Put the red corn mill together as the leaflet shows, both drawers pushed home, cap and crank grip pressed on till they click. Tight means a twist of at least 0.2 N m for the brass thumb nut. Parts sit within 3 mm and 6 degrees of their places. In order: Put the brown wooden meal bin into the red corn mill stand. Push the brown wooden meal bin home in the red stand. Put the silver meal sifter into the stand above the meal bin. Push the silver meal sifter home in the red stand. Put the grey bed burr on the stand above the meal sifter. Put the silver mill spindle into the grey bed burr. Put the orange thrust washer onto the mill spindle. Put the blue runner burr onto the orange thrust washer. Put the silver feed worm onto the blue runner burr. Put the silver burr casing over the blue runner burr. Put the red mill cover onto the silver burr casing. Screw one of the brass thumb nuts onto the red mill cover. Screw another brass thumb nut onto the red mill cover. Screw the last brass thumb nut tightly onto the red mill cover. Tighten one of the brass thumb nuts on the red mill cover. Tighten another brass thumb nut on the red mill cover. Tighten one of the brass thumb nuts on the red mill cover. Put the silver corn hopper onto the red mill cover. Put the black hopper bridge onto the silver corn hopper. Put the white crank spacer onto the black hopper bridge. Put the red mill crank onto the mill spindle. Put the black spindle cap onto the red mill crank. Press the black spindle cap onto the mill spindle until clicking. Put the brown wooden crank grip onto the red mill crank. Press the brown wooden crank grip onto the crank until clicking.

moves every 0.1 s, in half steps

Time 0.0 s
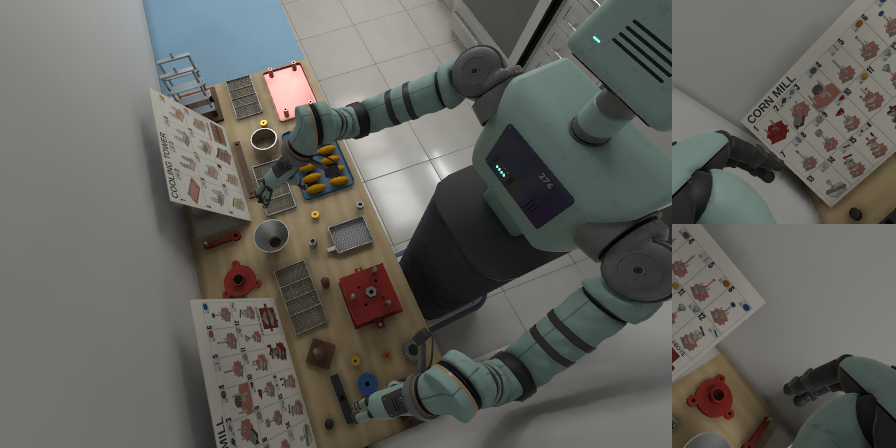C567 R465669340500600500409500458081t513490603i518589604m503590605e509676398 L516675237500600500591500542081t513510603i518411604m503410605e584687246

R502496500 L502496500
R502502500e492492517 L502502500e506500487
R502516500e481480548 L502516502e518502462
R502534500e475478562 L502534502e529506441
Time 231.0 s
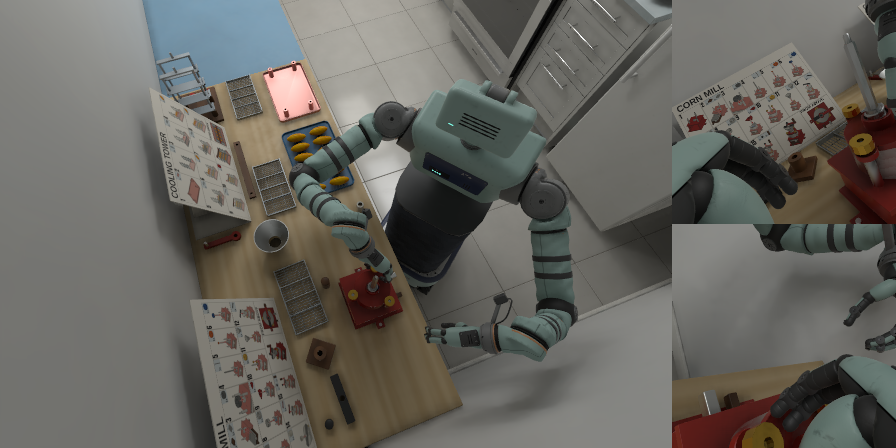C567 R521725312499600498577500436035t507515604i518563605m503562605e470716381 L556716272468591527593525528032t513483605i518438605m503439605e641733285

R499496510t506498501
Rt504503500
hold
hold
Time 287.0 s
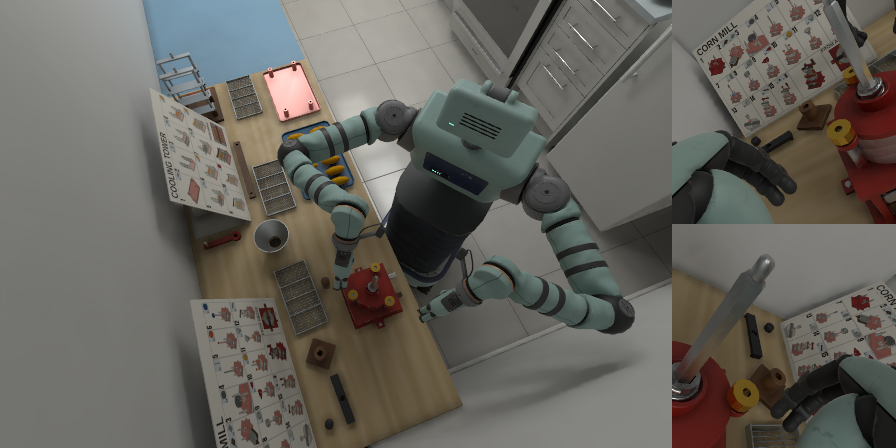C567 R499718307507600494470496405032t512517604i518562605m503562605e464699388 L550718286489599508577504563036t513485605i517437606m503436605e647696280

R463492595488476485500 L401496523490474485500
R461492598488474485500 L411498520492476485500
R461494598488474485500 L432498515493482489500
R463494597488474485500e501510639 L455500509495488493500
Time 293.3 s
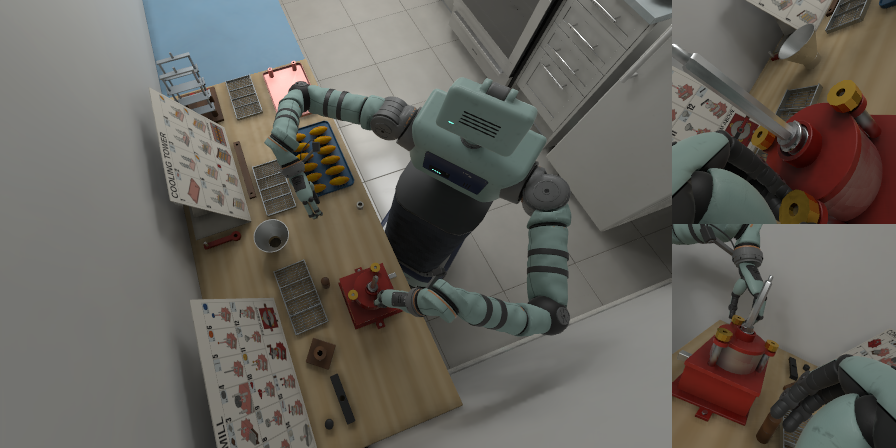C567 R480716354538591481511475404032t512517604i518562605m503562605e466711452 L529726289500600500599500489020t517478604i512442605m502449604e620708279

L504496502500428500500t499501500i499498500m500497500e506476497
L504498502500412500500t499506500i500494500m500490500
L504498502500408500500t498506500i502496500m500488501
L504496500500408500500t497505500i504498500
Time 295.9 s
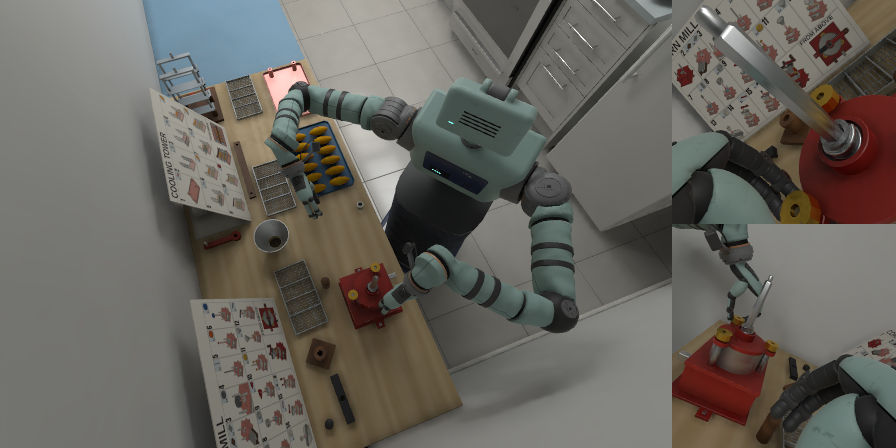C567 R480716354538591481511475404032t512517604i518562605m503562605e465711452 L529726289501600500581499559017t516477604i517445605m503451604e618697279

L502496504500548502500t499473489i499521492m501508497
L502496504500546502500t497472488i500522491
L500496504502530500500t495472488
Lt493473489i501523491
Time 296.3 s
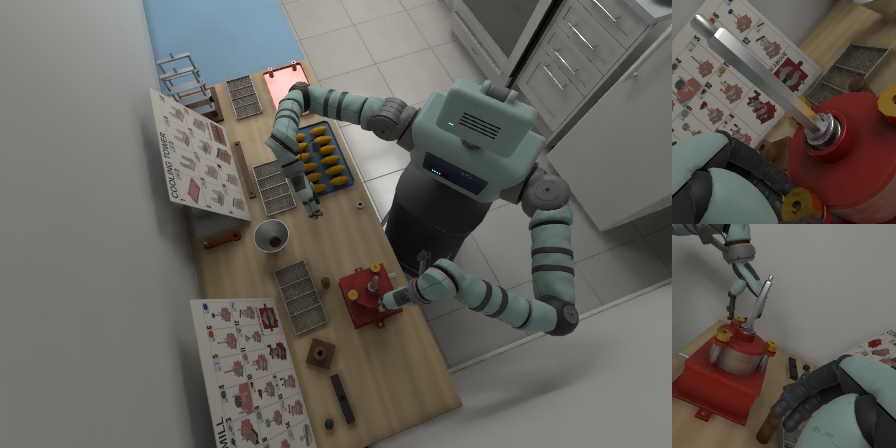C567 R481716354538591481511475404032t512517604i518562605m503562605e465711452 L529726289500600500595500533015t520477604i518444605m504453604e621702279

hold
Lt492472488m500505497
L501496506500504500500
L502496504500518500500
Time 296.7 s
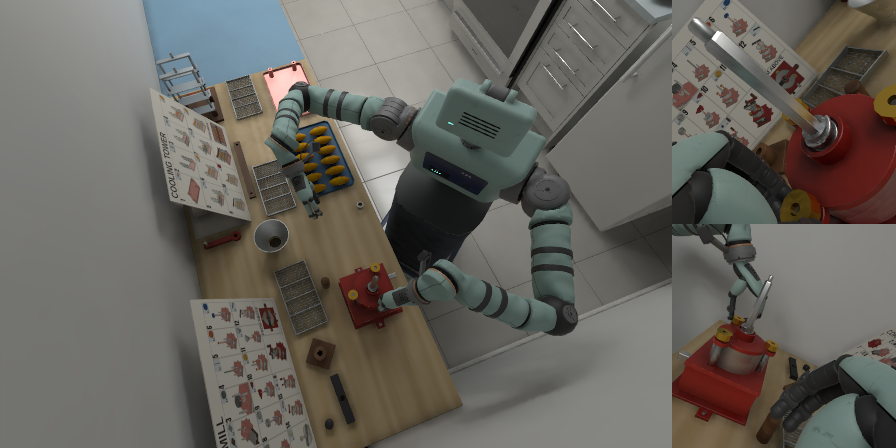C567 R480716354538591481511475404032t512517604i518562605m503562605e465711452 L529726289500600500595500531015t519476604i513445605m503453604e621702279

L502496504500532500500t491473488i504523491
L502496504500538500500
L502496504500540500500t489473488i504524490
L501496506500542500500
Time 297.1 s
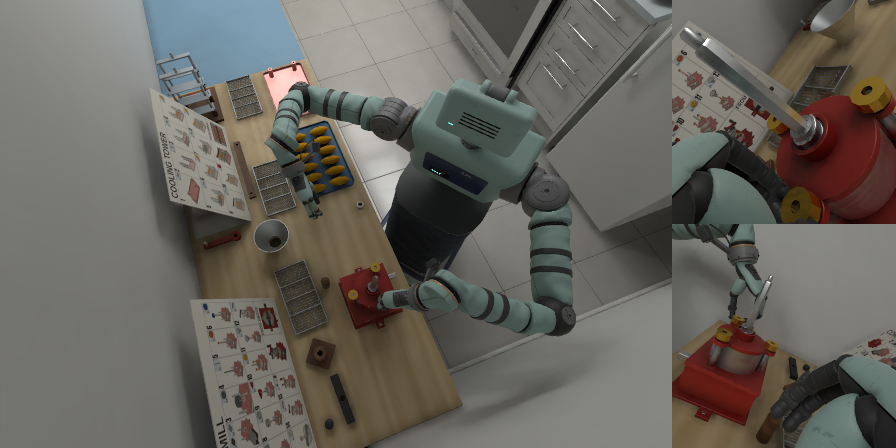C567 R480716354538591481511475404032t512517604i518562605m503562605e465711452 L529726288500600500600500505013t512474603i514444605m503454603e621706279

L501496510502540500500t496476489
R503496506 L503496512502524500500t504479492i496527489m501506499
L507494513500510500500t512482493i495523491m501507498
Lm501509497
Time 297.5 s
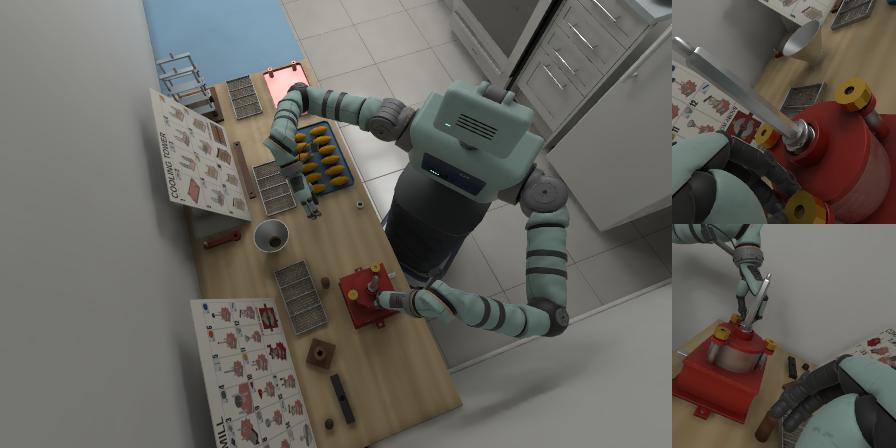C567 R480716354538591481511475404032t512517604i518562605m503562605e466711452 L527726288500600500599500487000t502460598i519450605m504456604e620707279

Lt512485494i497522491m500510496
R508496501500498500500t501498500i500502500m500502500 Li499522491
R517496494500490504500 L511490509t510494498i500516494m500504497
R526494483499482508500 L511482509t509510504i499502498m501493500
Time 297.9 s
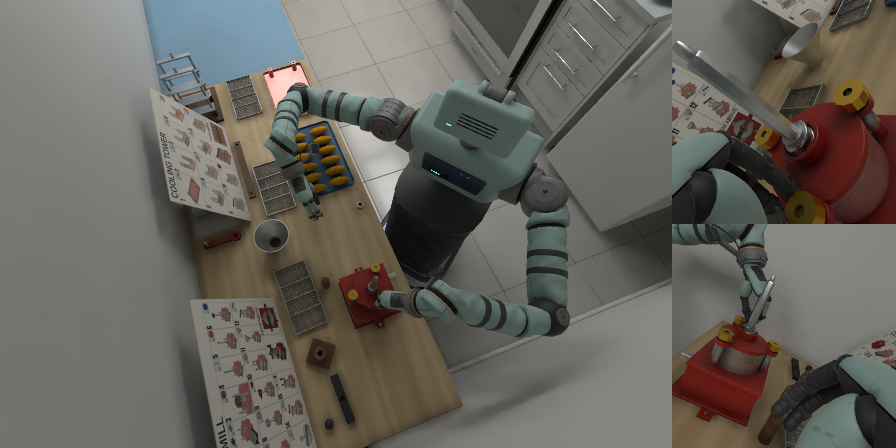C567 R481716353538591482514475404035t512516604i518563605m503563605e465710451 L528726289500600500599500487000t502459598i519448606m502455606e620707279

R535494472499476510500 L511472509t508522506i500492499m501488500
R542496466497470512500 L511466507t508525506i499490499m500484500
R542498464497466512500 L512472503500498500500t511523504i500491499m501488500
R539500460497466512500 L512484497502496500500t505509501i500496500
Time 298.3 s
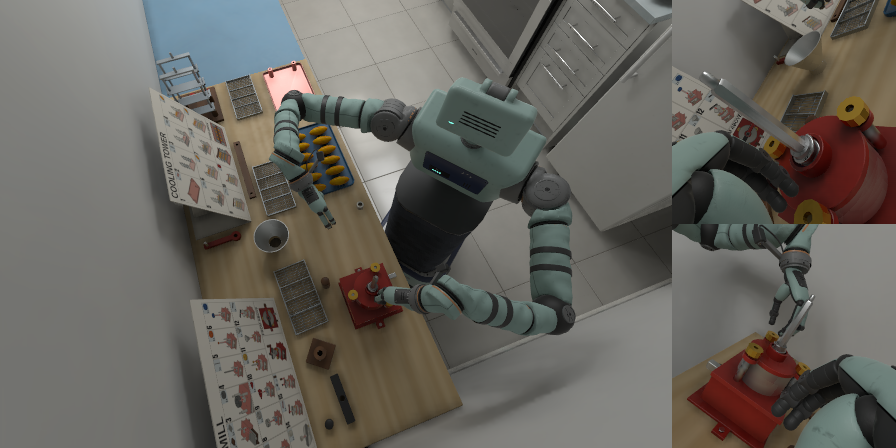C567 R489716346533594489537476410036t513515604i518564605m503564605e461709438 L530720290500600500599500487030t511482604i518439605m503440605e620704279

R537500458497468512500 L527492493506496503500t502502500m500498500
R539498458497468512500 L549494489508492505500
R545496461496468514500 L576492488511488509500e579518497
R544496463496468514500 L594490486513486511500e598522503
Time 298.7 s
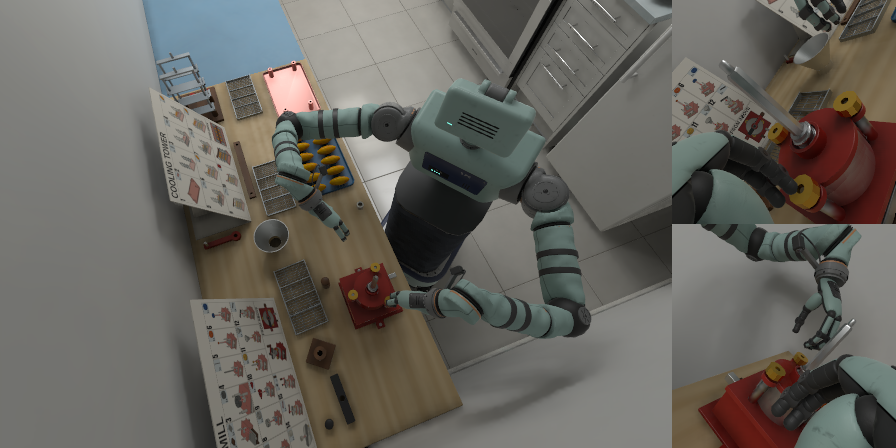C567 R497717337526596495561479423036t513515604i518564605m503564605e458711420 L539719288495600506600505493033t513484604i518438605m503438605e632705278

R544496463498468514500 L602492485515484512500
R542498462498468514500 L604492483517484512500
R540500462497468512500 L606494484517484510500
R538498462497468512500 L606494484517482510500
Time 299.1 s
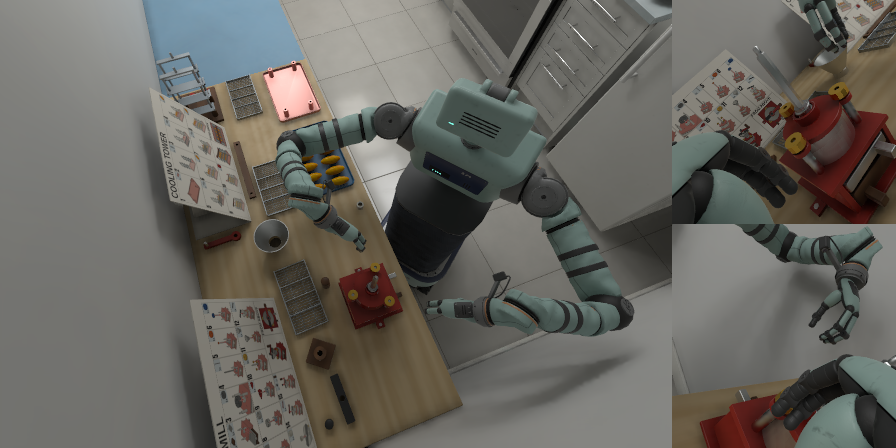C567 R506717328517599499580486441036t513515604i518564605m503564605e460711402 L562718284485598516599515507033t513484604i518438605m503438605e659707283

R540498464497468512500 L606492484517482512500
R540498464497468512500 L606492484517484512500e611484569
R538498464497468512500 L596494487515486510500e589488566
R538498466497468512500 L582494489513486508500e568500558
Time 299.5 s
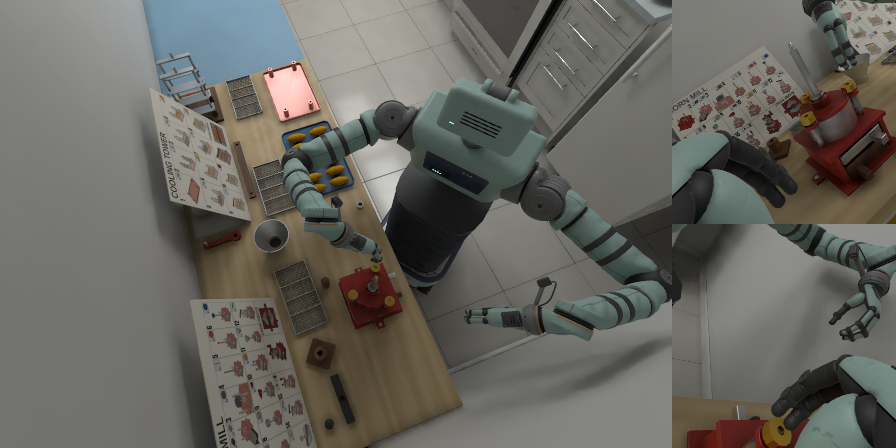C567 R515718320508600500593493464036t513515604i518564605m503564605e466709386 L584716281473593524595522521033t513484604i518438605m503438605e683703298

R531500471499474512500 L561496491509490505500e544512541
R523500476499480510500 L543496493508494503500e525518525
R516502486497484506500 L524496499e511510511
R511508491498490504500 L508498503502498500500e502504502
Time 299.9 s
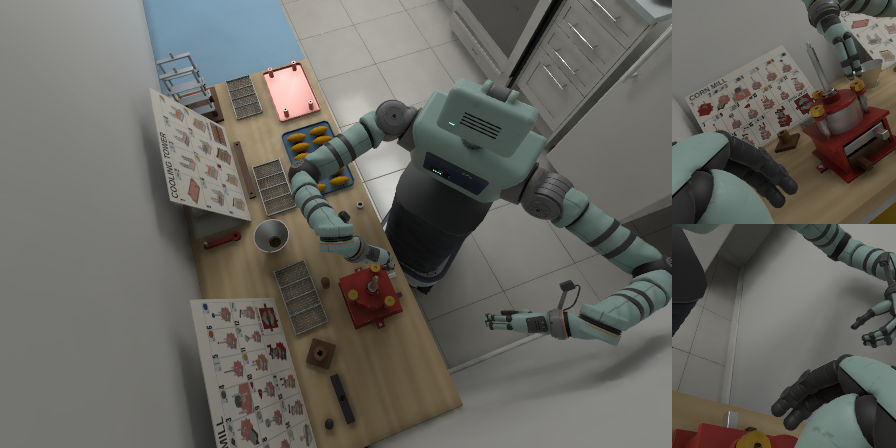C567 R520719314501600500598499480036t513515604i518564605m503564605e471707375 L594716279468591528593524528033t513484604i518438605m503438605e690706305

R506512497498494502500 L500496504e500498500
R504518500
R502522502
R500528502500500500500
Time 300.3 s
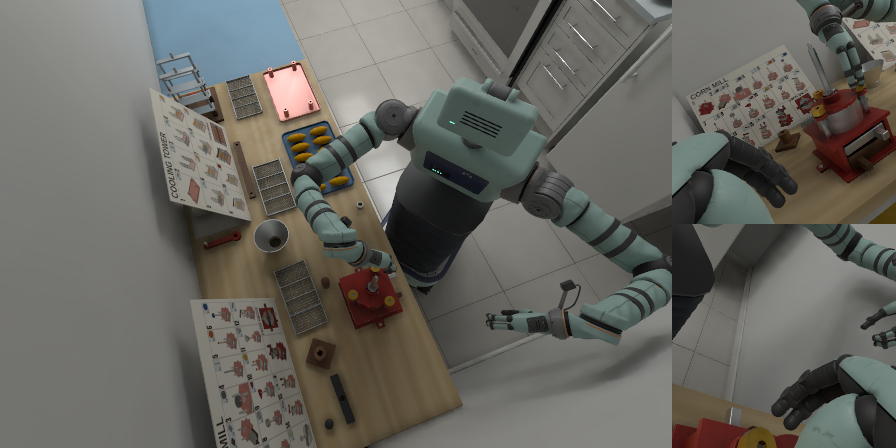C567 R521723313500600500599500483036t513515604i518564605m503564605e472710375 L594716279468591528593524528033t513484604i518438605m503438605e691706305

R500516502
R500504504
hold
hold
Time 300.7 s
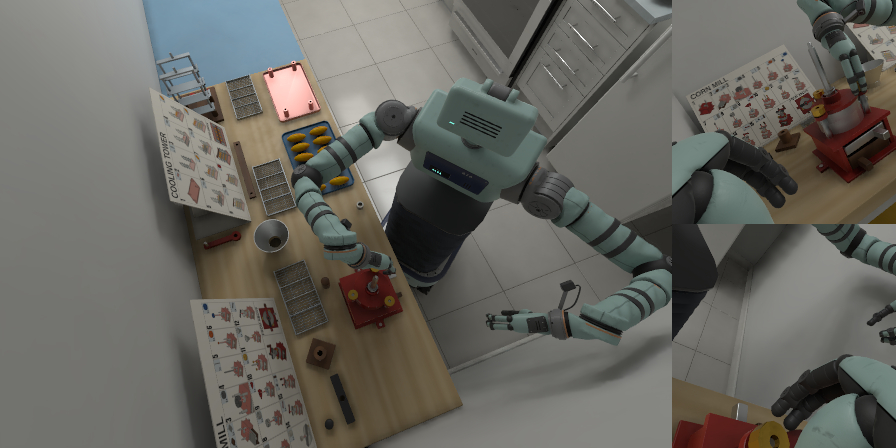C567 R521726313500600500599500483036t513515604i518564605m503564605e472711375 L594716279468591528593524528033t513484604i518438605m503438605e691706305

hold
hold
R498496502 L500496504
R496496504 L497496506
hold
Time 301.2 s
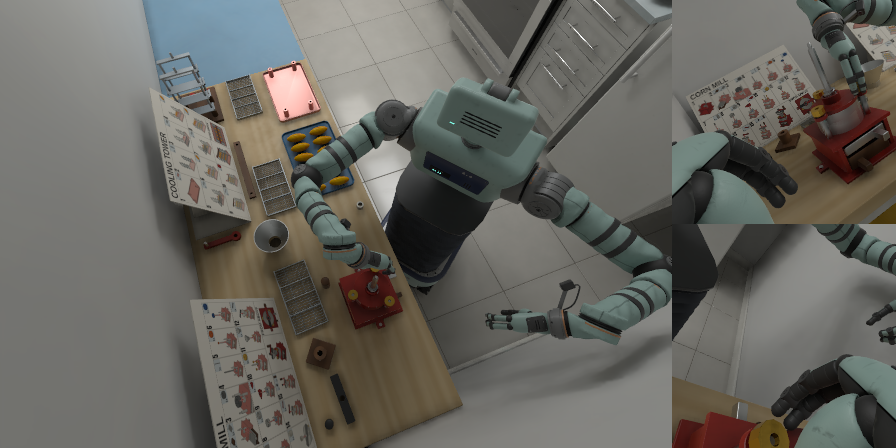C567 R521726313500600500599500483036t513515604i518564605m503564605e472711375 L593716280468591528593524528033t513484604i518438605m503438605e690706305

hold
hold
Rt500505500i500496500m500495500
hold
Ri500496500m500495500
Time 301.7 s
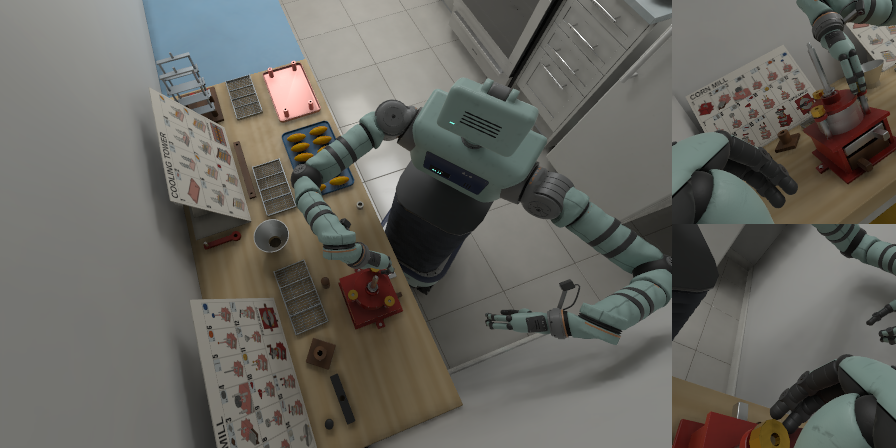C567 R521726313500600500599500483029t513519604i518560605m503560605e472711375 L593716280468591528593524528033t513484604i518438605m503438605e690706305

Rt500503500i500496500m500495500
Rt500503500i500496500m500495500
Ri500496500m500495500
Rt500498500i500496500m500495500
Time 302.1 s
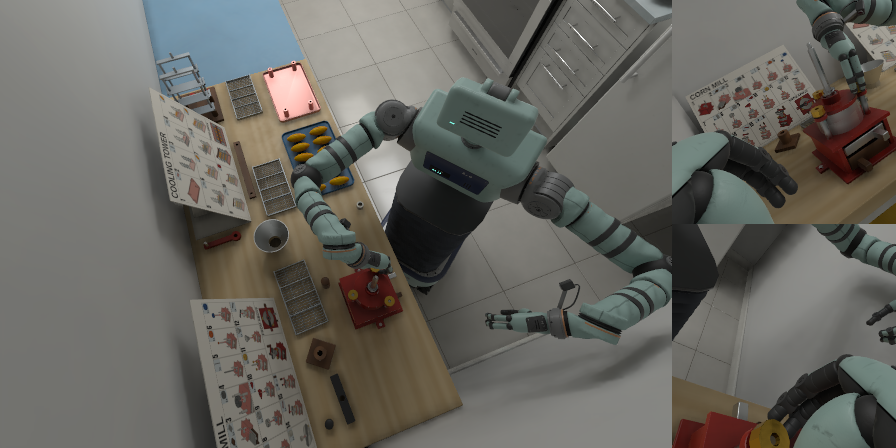C567 R521725313500600500599500483022t513520604i518556605m503554606e472711375 L593716280468591528593524528033t513484604i518438605m503438605e690706305

Ri500496500m500499500
Rt501509498i499495498m501497498
Rt502522494i499488496m501493497
Rt502527491i499484494m501491496
Rt501521494i500487496m500493498
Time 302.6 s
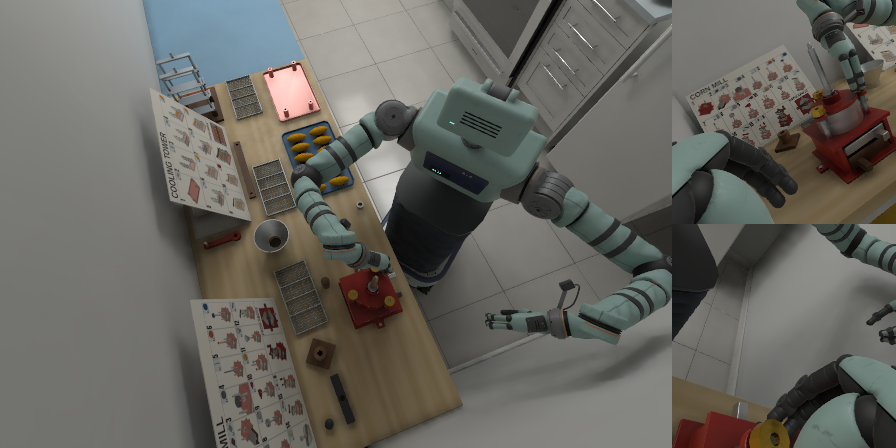C567 R521726313500600500599500483019t513523604i518554605m504553605e472711375 L593716280468591528593524528033t513484604i518438605m503438605e690706305

R500498504500508500500m500492497
R500498504500526500500i499486495
R500498502500540500500t502520493
R500498502500546500500
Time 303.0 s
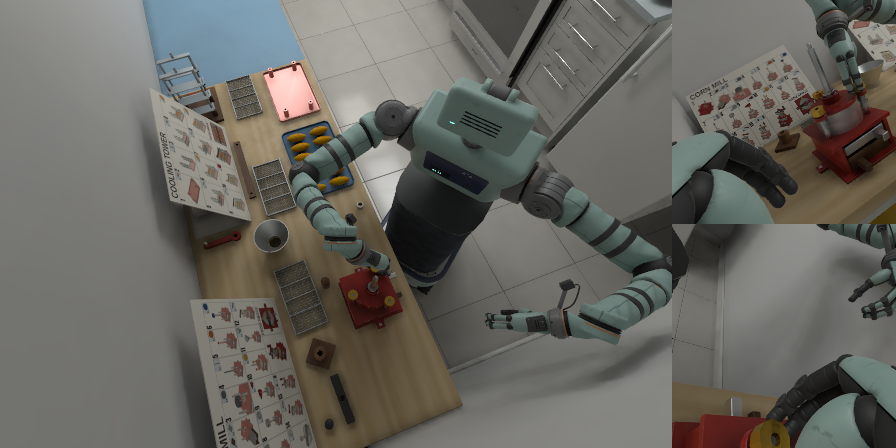C567 R521726313500600500592500462018t510523604i518554605m503552605e470712378 L593716280468591528593524528033t513484604i518438605m503438605e690706305

R500498502498546500500t505520493e488510521
R500498502498544500500t507522493
R500496502500536498500t509525491i499485494m501491496
R498496502500520498500t511528489i499484494m501490496
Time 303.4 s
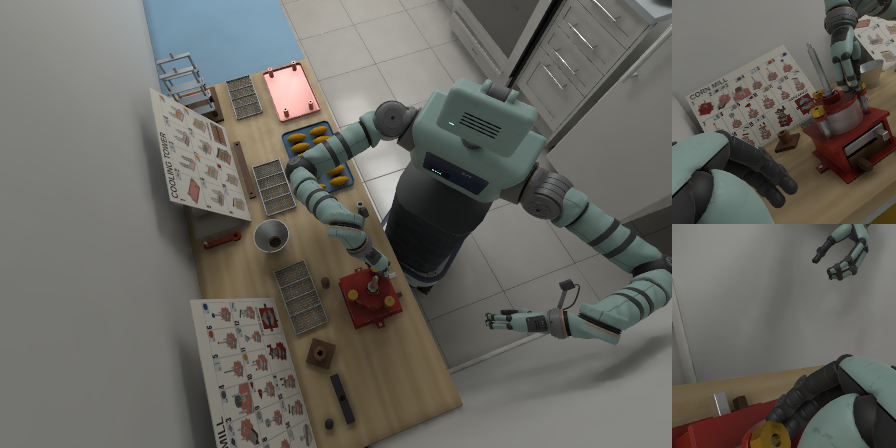C567 R521726313500600500578500437017t507523603i518552604m504553605e468712382 L593716280468591528593524528033t513484604i518438605m503438605e690706305

R498498502500506500500t512529488i499483493m500489495
Rt513529488m500489495
hold
R500496502500510500500
R500496504500528500500t514529488
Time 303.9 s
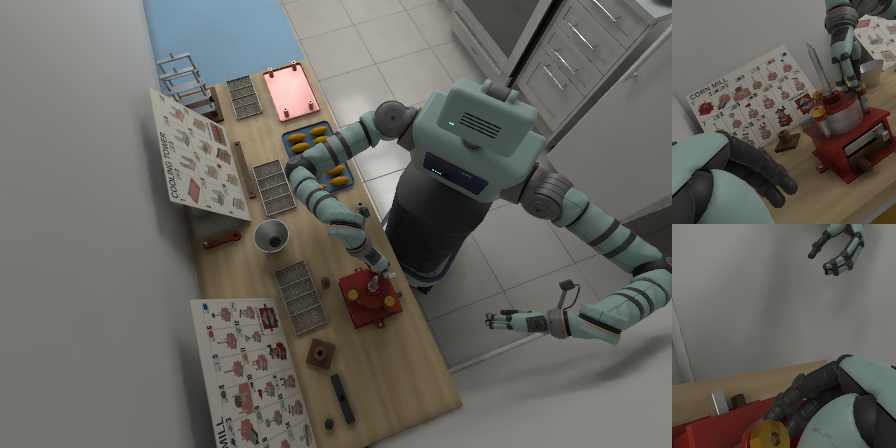C567 R521726313500600500575500434016t507524603i520552604m504553605e467712383 L593716280468591528593524528033t513484604i518438605m503438605e690706305

R500498504500540500500
R500496504498546500500
R500496504498538500500t517529487
R502496504500520500500t519528487i496482492
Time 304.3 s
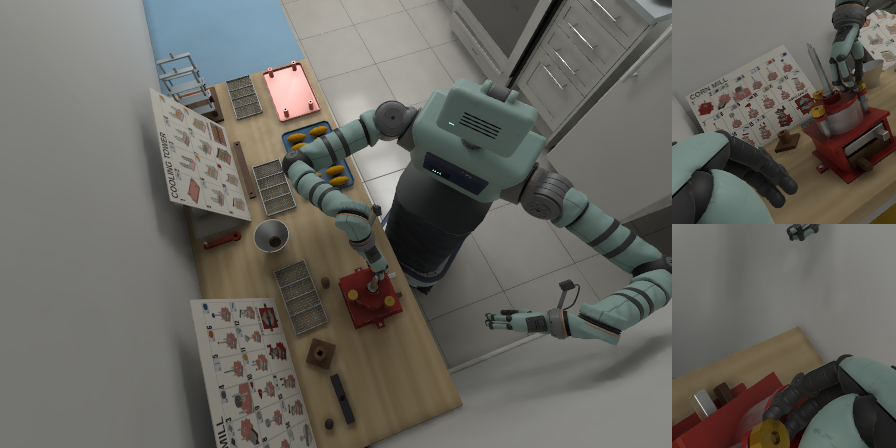C567 R520726313500600499553499415014t504525603i521552604m503552605e465709386 L593716280468591528593524528033t513484604i518438605m503438605e690706305

hold
hold
Rt521528487i495481492
Rt512516495i496488496m500494498
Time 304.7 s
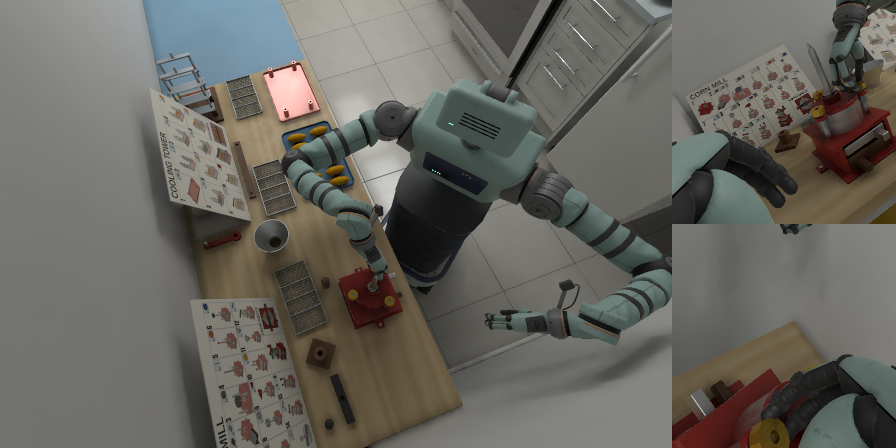C567 R520726313500600500551500414013t505526603i524551604m503552605e465708386 L593716279468591528593524528033t513484604i518438605m503438605e690706305

Rt501501500i499499500m500499500
R504496504t499499500i498501500m500501500
Rt500498500i500502500m500502500
R502490504t502498500i500502500m500502500
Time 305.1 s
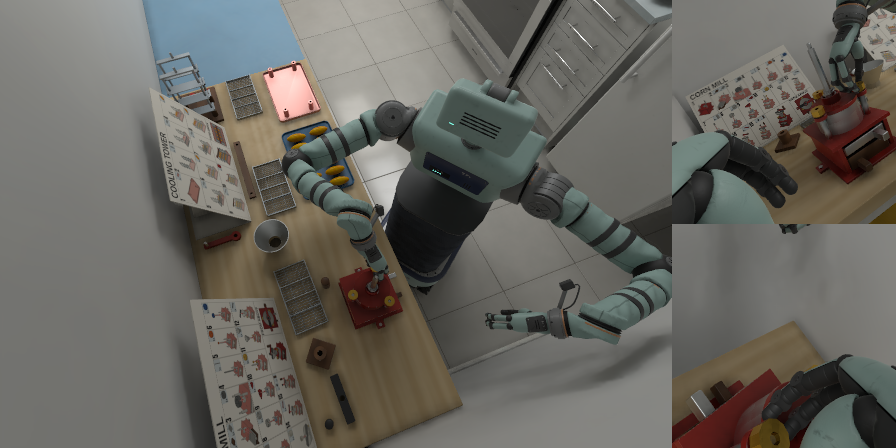C567 R520725313500600500551500414018t503523603i523554605m503554605e465708386 L593716280468591528593524528033t513484604i518438605m503438605e690706305

R502476504t502498500i500503500m500503500
R502466504t505492501i499508500m501508500
R505468507500502498500t507487501i499514500m501514499
R509474511500504498500t506483501i499518500m500517500
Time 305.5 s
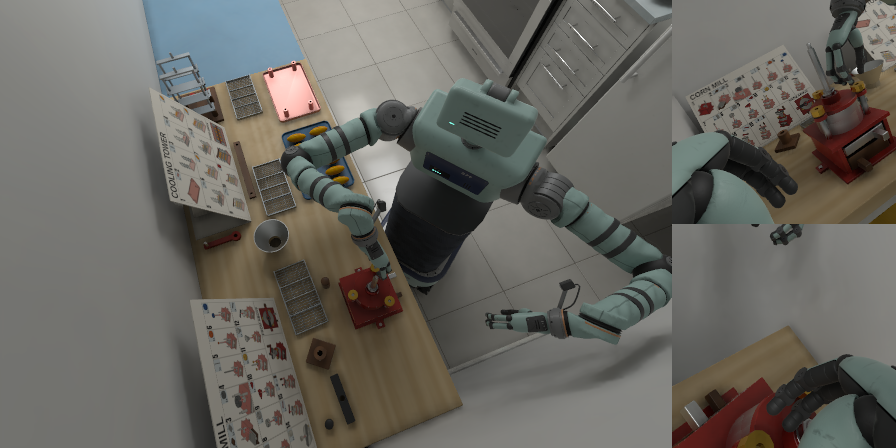C567 R521719313501600500550500413038t509514604i522564605m504565605e465704385 L593716280468591528593524528033t513484604i518438605m503438605e690706305

R514478516502506496500t505483501i498518500m500517500
R521478525503512492500i496511500e500488500
R530472538503518488500e497484508
R517476548504522484500t501498500
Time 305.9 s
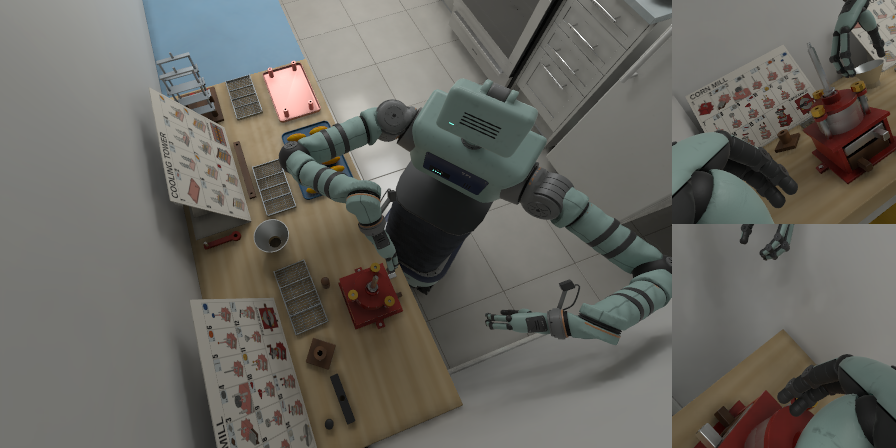C567 R527715320508600502540499408066t512500605i518578605m503578605e465700386 L593716279468591528593524528033t513484604i518438605m503438605e690706305

R480490552502524482500
R444502552500526480500
R418510551498526478500
R408516552496526477500
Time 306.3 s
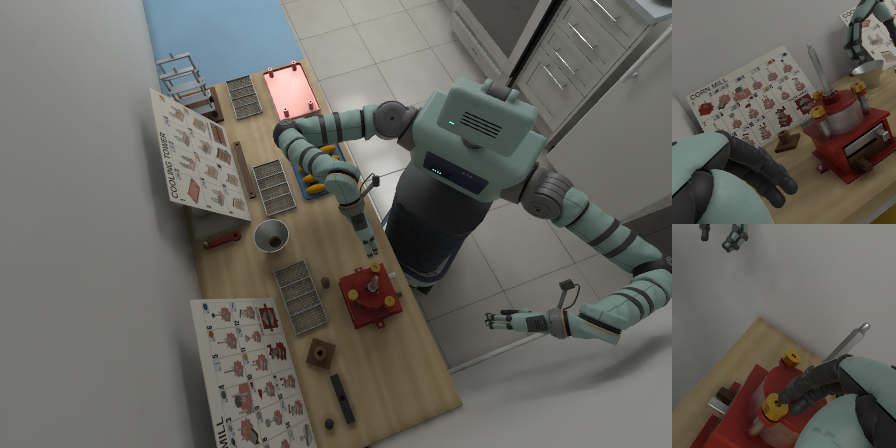C567 R514716330524597498520493402066t513500604i518578605m503578605e459701406 L593716280468591528593524528033t513484604i518438605m503438605e690706305

R405516554496526479500
R408516552498526480500e506504625
R408516552498528480500e517496617
R406516552498528480500e526484612
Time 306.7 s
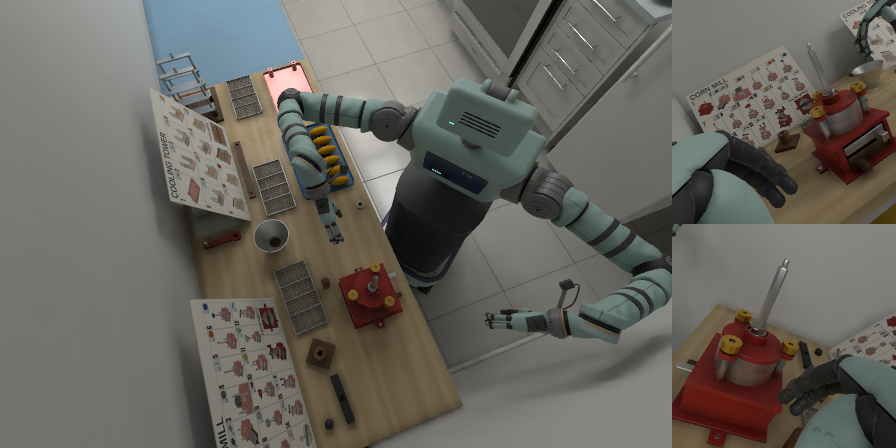C567 R493720341538592489498489401066t513500604i518578605m503578605e460702436 L593716280468591528593524528033t513484604i518438605m503438605e690706305

R406518552496526479500e530488592
R408518552496528479500e529512580
R408520552498528480500e524540557
R405518554498528480500e523554547 L500498502
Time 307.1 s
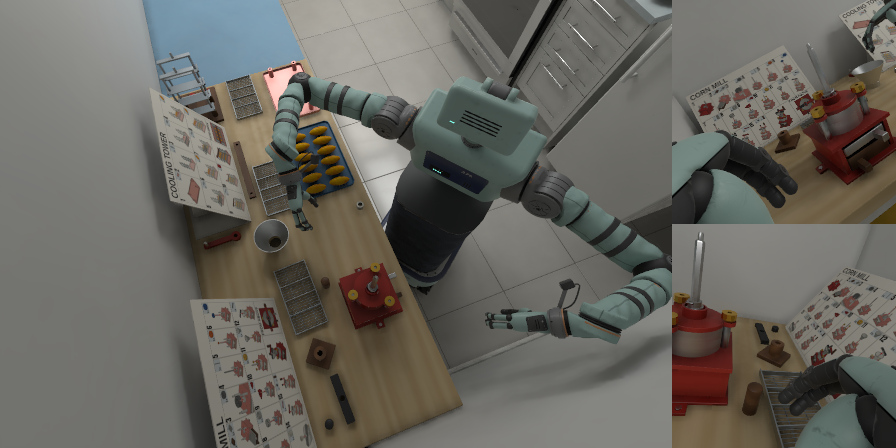C567 R473724352549584478476489404066t513500604i518578605m503579605e466704454 L593716280468591528593524528033t513484604i518438605m503438605e690706305

R405518554496528479500e524554541
R407518554496528479500
R409520556498528478500
R409518554498528478500
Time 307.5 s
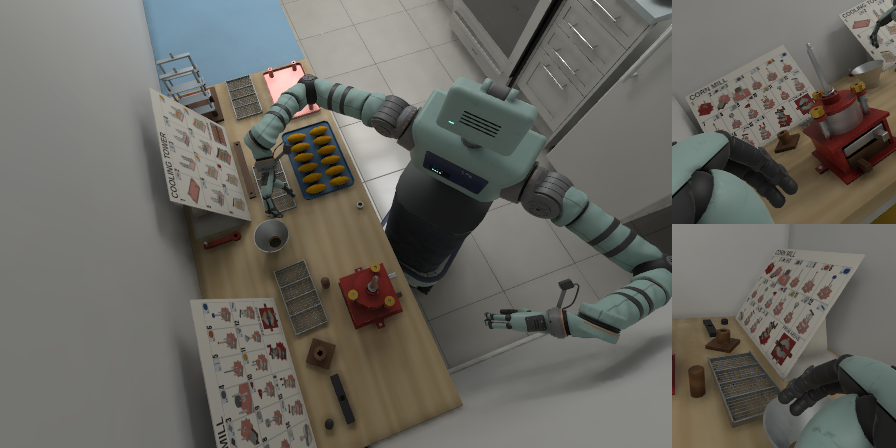C567 R452727363556575464454492412066t513500604i518578605m503579605e471714462 L593716280468591528593524528033t513484604i518438605m503438605e690706305

R410518552496528479500
R412524547496528479500
R423528538496526479500
R440536517494528481500
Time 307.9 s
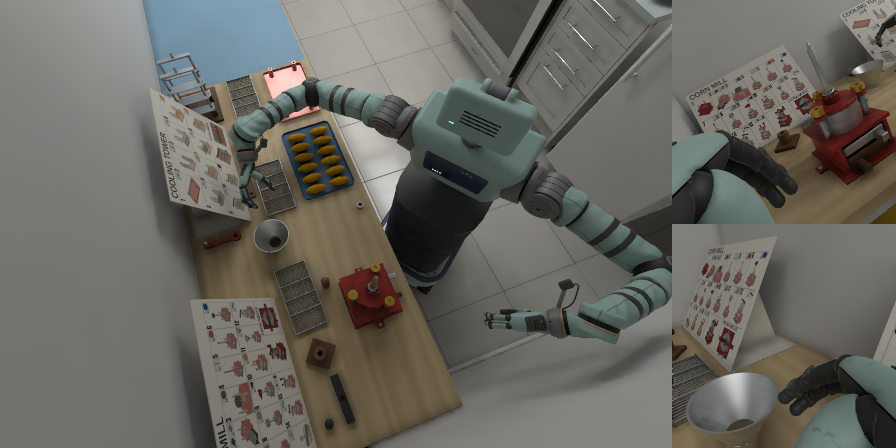C567 R434732371558564450436498423066t513500604i518578605m503579605e473719464 L593716280468591528593524528033t513484604i518438605m503438605e690706305

R461550490490528483500
R481560470488528485500
R497562457489526489500
R505554456489520491500
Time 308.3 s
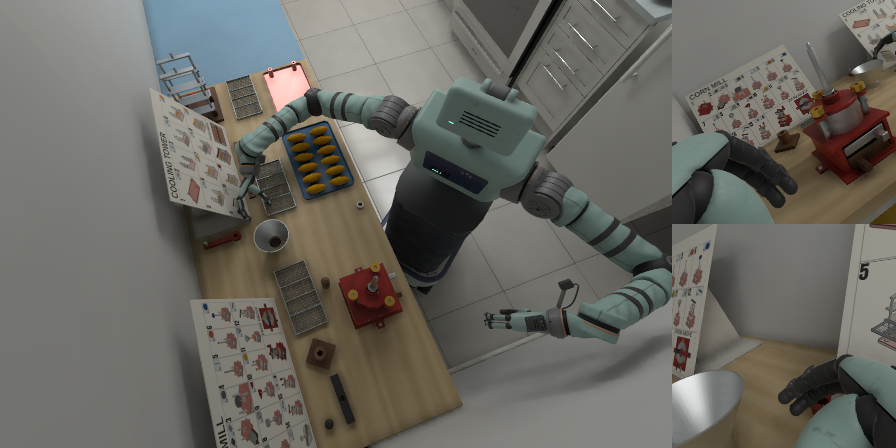C567 R430745364553554434422500437066t513500604i518578605m503579605e475728462 L593716280468591528593524528033t513484604i518438605m503438605e690706305

R508540465491516493500
R507526477494510495500
hold
hold
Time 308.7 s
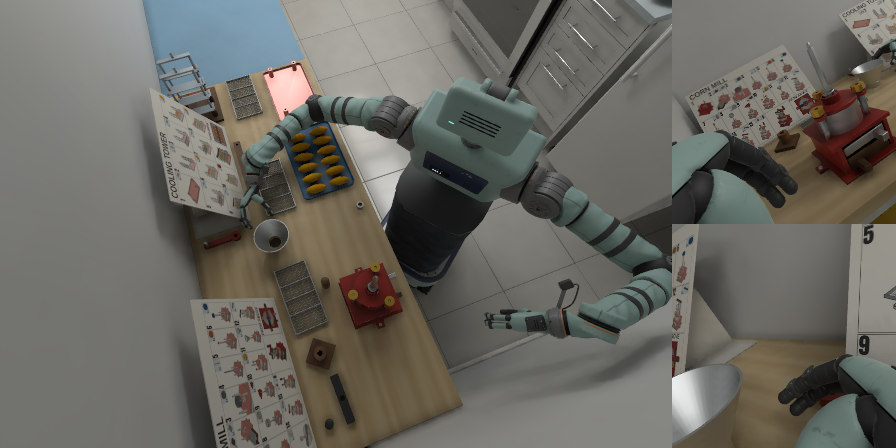C567 R431750359551550429419500442066t513500604i518578605m503579605e476733459 L593716280468591528593524528033t513484604i518438605m503438605e690706305

hold
R502498500
R504498498
R512502485
R521508470
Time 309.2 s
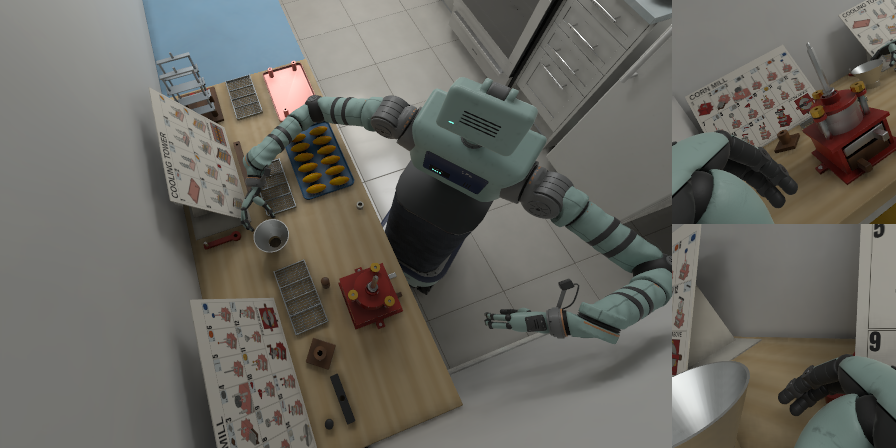C567 R432751357551550429419500442066t513500604i518578605m503579605e476734459 L593716280468591528593524528033t513484604i518438605m503438605e690706305

R528510463500502500500
R531510459
R528510463
R526508467
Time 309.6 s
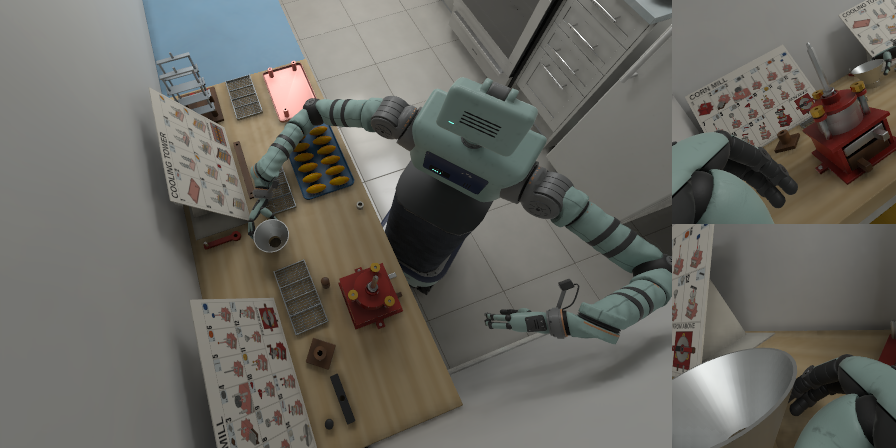C567 R438754348550550429418500442066t513500604i518578605m503579605e474734456 L593716280468591528593524528033t513484604i518438605m503438605e690706305

R523508470
R521506474
R514502485
hold
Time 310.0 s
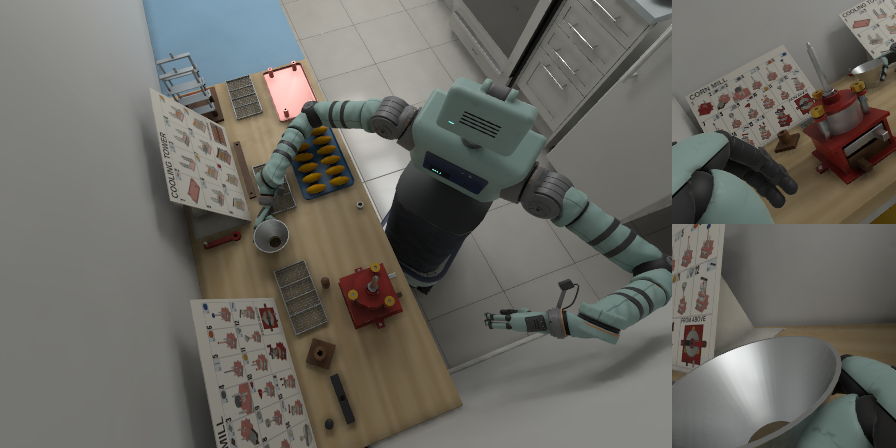C567 R442755343550550429418500442066t513500604i518578605m503579605e473734454 L593716280468591528593524528033t513484604i518438605m503438605e690706305

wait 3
R502498500
hold
hold
Rt500502500i500497500m500498500
Rt500505500i500494500m500495500
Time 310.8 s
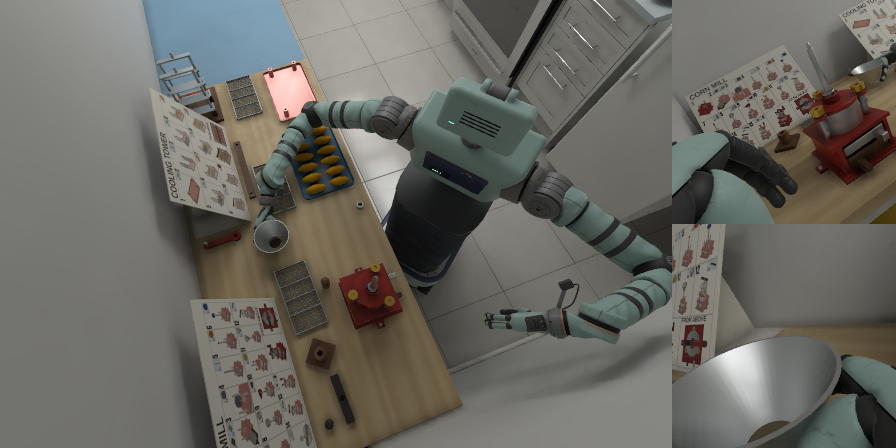C567 R442755343550550429418500442065t513500604i518578605m503578605e473734454 L593716280468591528593524528033t513484604i518438605m503438605e690706305

Ri500494500m500495500
Rt500505500i500494500m500495500
Rt500505500i500494500m500495500
Rt500505500i500499500m500495500
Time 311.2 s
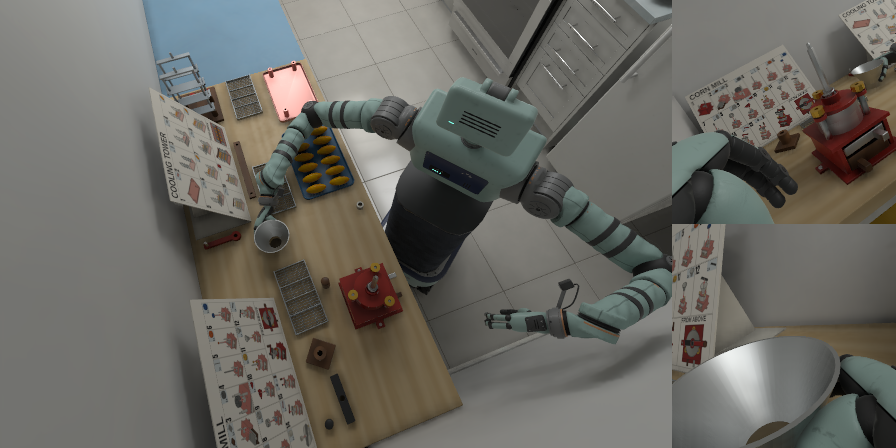C567 R442755343550550429418500442053t513506604i518570605m504572605e473734454 L593716280468591528593524528033t513484604i518438605m503438605e690706305

Rt500501500m500495500
Rt500499500m500495500
Rm500495500
Rm500495500
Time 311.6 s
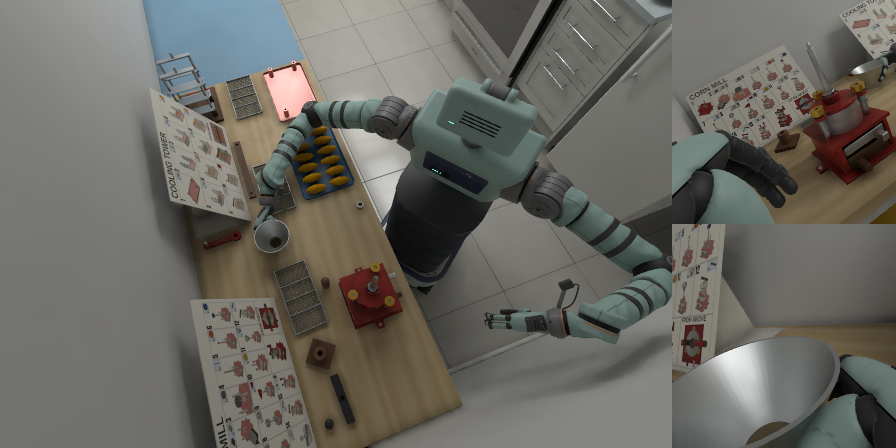C567 R442755343550550429418500442050t513506604i518571605m504566605e473734454 L593716280468591528593524528033t513484604i518438605m503438605e690706305

Rm500495500
Rt501508500i500495500m500499500
Rt501517499i500490500m500498499
Rt502525496i499485498m500495498
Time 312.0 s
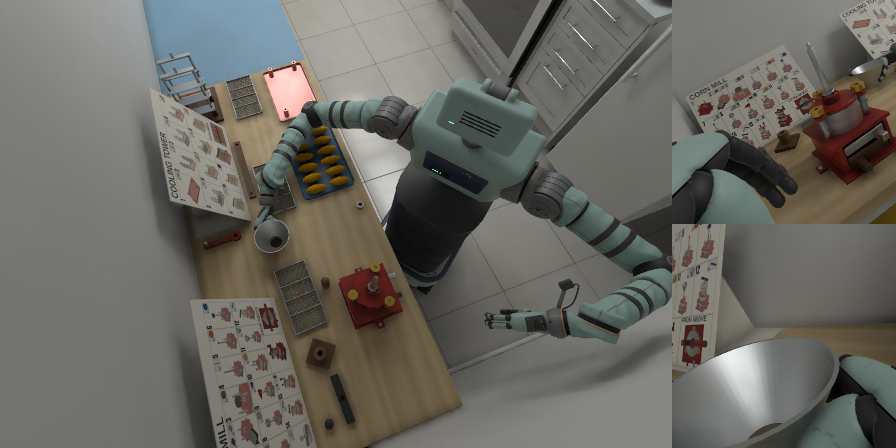C567 R442755343550550429418500442046t513508605i518569605m504565605e473734454 L593716280468591528593524528033t513484604i518438605m503438605e690706305

Rt501522497m500493498
Rt502523496i500484498m500490498
R502494502
R504482500
